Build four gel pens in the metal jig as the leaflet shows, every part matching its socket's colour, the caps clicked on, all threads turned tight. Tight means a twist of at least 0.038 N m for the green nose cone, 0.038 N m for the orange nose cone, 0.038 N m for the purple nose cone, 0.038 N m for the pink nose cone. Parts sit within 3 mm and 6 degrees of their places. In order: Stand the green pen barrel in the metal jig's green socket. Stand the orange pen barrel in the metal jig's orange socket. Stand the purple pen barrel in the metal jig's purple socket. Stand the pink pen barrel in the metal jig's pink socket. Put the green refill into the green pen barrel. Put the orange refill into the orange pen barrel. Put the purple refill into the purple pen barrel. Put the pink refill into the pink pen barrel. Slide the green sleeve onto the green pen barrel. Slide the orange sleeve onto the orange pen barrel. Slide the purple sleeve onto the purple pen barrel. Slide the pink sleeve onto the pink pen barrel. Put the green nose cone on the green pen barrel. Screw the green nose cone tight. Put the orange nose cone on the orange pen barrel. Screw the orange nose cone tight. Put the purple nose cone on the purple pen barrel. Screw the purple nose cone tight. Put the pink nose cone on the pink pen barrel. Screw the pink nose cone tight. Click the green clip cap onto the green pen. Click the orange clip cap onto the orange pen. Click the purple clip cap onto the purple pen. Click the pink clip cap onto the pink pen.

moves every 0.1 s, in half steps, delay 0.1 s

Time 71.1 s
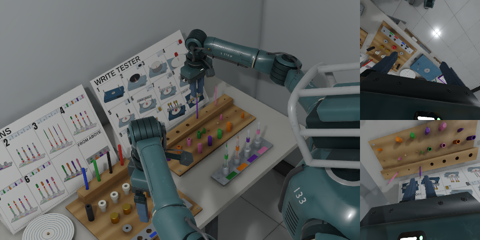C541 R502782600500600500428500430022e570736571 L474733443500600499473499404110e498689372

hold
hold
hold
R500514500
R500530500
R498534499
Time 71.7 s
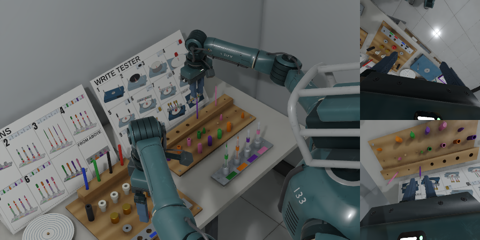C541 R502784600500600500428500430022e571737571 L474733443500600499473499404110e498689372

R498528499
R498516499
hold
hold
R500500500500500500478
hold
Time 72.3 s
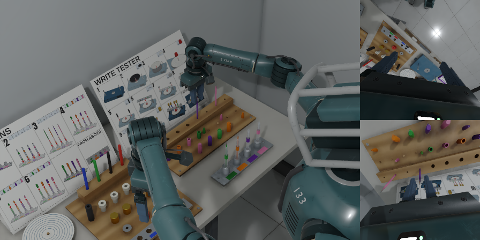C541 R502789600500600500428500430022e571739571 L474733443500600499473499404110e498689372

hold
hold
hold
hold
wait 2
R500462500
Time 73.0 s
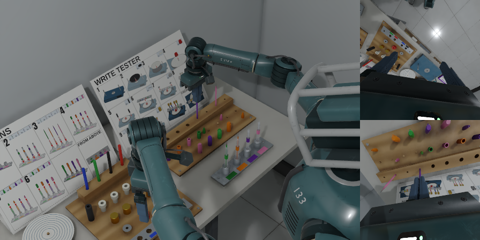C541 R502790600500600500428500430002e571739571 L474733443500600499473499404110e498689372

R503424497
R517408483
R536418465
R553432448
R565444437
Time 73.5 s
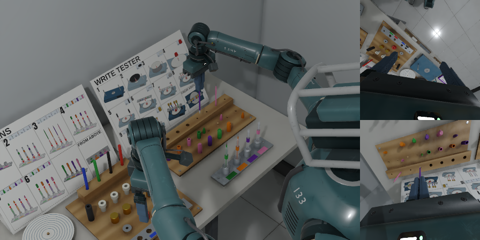C541 R505772596500600501428500430002e575734573 L473733443500600499473499404110e498689372

R572456430
R574462427
R574470427
R576476425
R577482424
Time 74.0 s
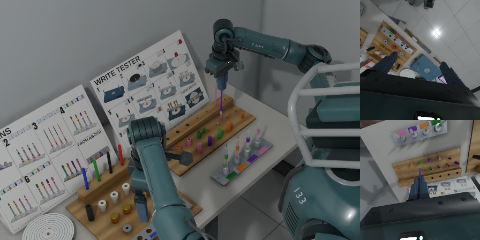C541 R524760578500600501428500430002e594731575 L473733443500600499473499404110e498689372

R576488425
R566496433
R552502447
R529504470
hold
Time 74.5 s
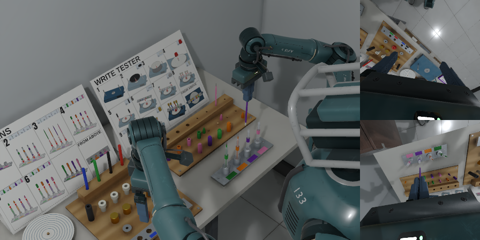C541 R542757559500600500428500430002e611728573 L474733443500600499473499404110e498689372

hold
hold
hold
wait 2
R500502497
R501504496
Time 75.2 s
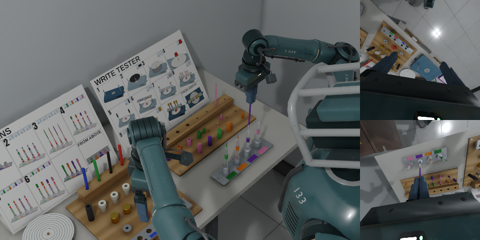C541 R543757558500600499428500430002e612728572 L474733443500600499473499404110e498689372

R501508496
R500512500
R500516500
R500518500
hold
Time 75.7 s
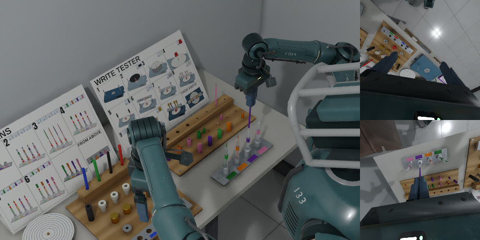C541 R543760557500600499428500430002e613728572 L473733443500600499473499404110e498689372

hold
hold
R500520500
R500544500
R500562500
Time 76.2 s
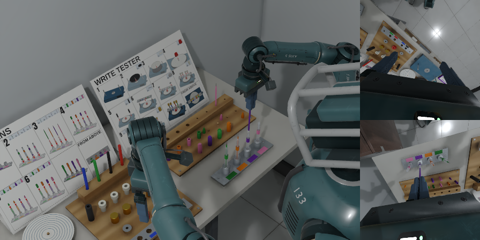C541 R543764557500600499428500430002e614728572 L473733443500600499473499404110e498689372

R500570500e513502498
R500574500e511506499
R500570500
R500558500
R500542500
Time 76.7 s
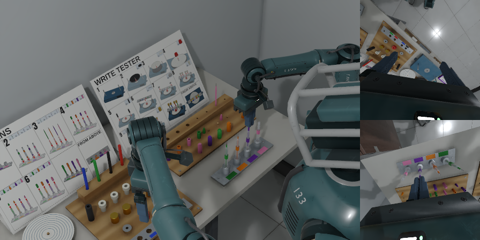C541 R544783557500600499428500430002e617728571 L473733443500600499473499404110e498689372

R500522500
hold
hold
hold
R500500500500498500520
hold
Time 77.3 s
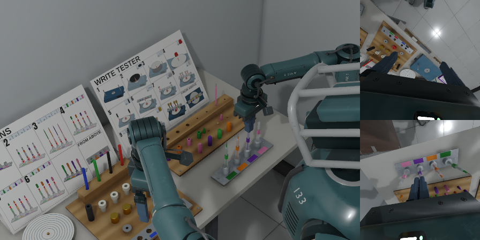C541 R544787557500600499428500430002e617728571 L474733443500600499473499404110e498689373

hold
hold
hold
hold
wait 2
R500484500
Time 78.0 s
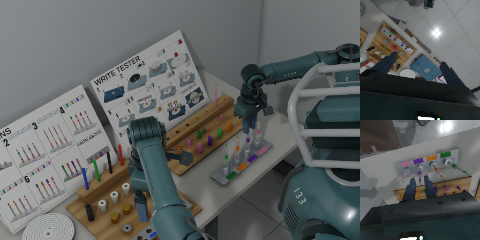C541 R544787557500600499429500430022e617728571 L474733443500600499473499404110e498689373

R498468506500502500500
R487460534500504500500
R473460564500506500500
R463472588500508500500
R460486598500510500500
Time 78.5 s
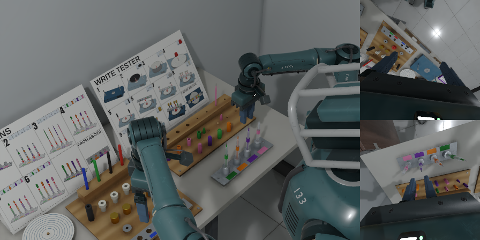C541 R541779565500600500427500432022e615728571 L474733443500600500473499404110e498689373

R460498601500510500500
R459504602500508500500
R457508604501508498500
R457510604503510500500
R456512602502510501500
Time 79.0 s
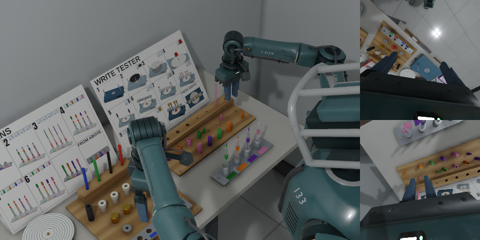C541 R530778592501600499421500438022e602732574 L474733443500600499473499404110e498689372

R459514599502508501500
R465516586503506500500e423500497
R471514570e430498492
R483508541
hold
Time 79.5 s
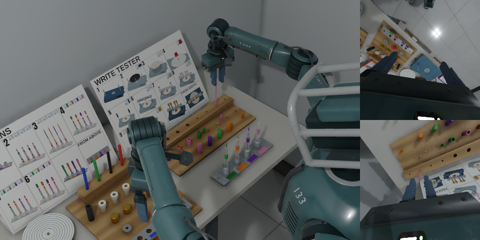C541 R520782616500600499417500444022e581734574 L473733443500600499473499404110e498689372

hold
hold
hold
R500514500
R500528500
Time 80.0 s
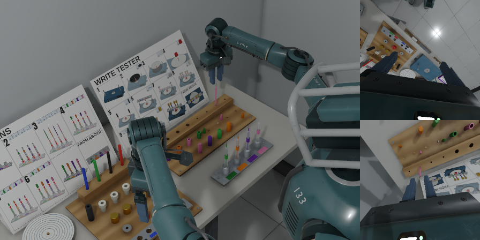C541 R520783618500600500418500443022e580734574 L473733443500600499473499404110e498689372

R500534500
R498530499
R498516499
hold
hold
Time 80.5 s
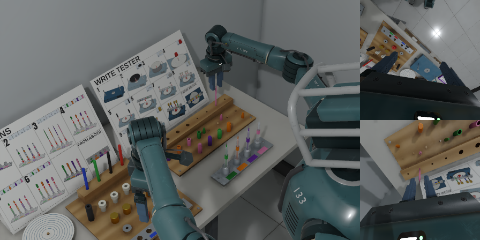C541 R520789618500600500418500443022e580736573 L473733443500600499473499404110e498689372

R502500501500500500478
hold
hold
hold
hold
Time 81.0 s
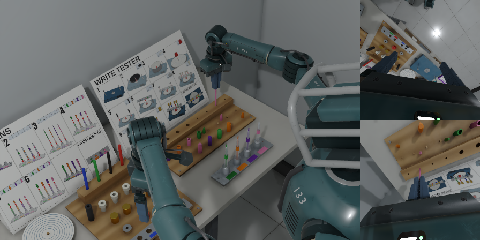C541 R520789618500600500418500443003e580736573 L474733443500600499473499404110e498689372

hold
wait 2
R498462499
R501424496
R514410478500496500500
R531416458500494500500
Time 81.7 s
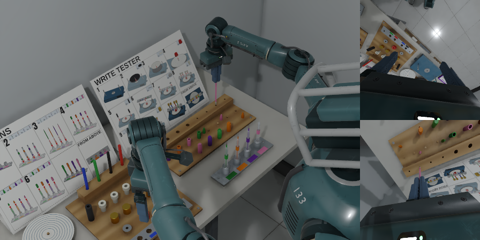C541 R520779617500600500418500443002e580734574 L473733443500600499473499404110e498689372

R545430439500492500500
R553444424498492499500
R558456415498490499500
R561464412497490500500
R562470411497492500500
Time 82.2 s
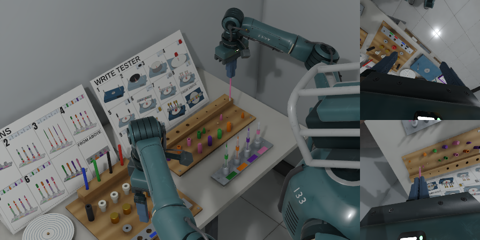C541 R533763598500600501423500436002e598730575 L473733443500600499473499404110e498689372

R562474411498492499500
R562482408498490499500
R560488409498492499500
R553496421497494500500e554500484
R541502438e540504485
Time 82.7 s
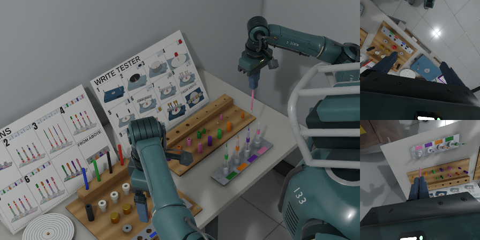C541 R549757574500600501428500431002e618728571 L474733443500600499473499404110e498689373

R524504463
hold
R500500497498500499500
hold
hold
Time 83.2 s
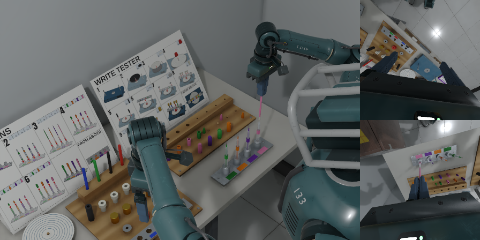C541 R553757567500600499428500430002e623728569 L473733443500600499473499404110e498689373

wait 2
R500502500
R498504499
R500508497
R500514500
R500518500
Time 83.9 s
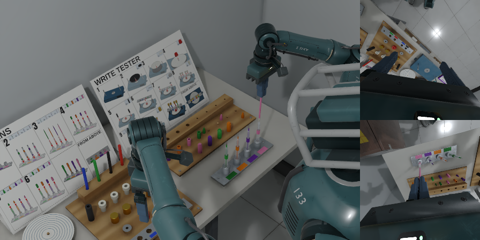C541 R553758567500600499428500430002e623728569 L473733443500600499473499404110e498689373

R500518500
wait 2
R500500500
hold
R500504500
R500520500
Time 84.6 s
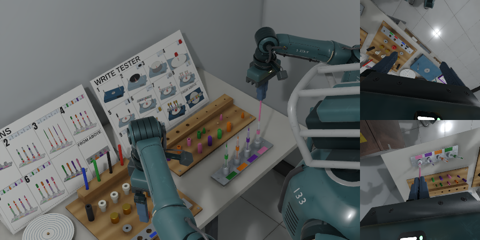C541 R553761567500600499428500430002e625728568 L473733443500600499473499404110e498689373

R500540500
R500560500
R500570500
R500574500
R500570500
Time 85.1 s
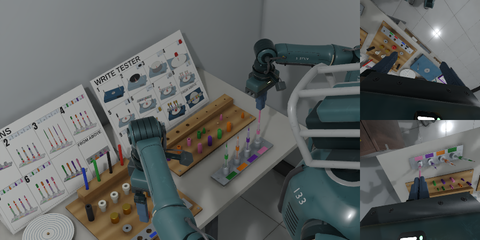C541 R553773567500600499428500430002e627727567 L474733443500600499473499404110e498689373

R500558500
R500542500
R500522500
hold
hold
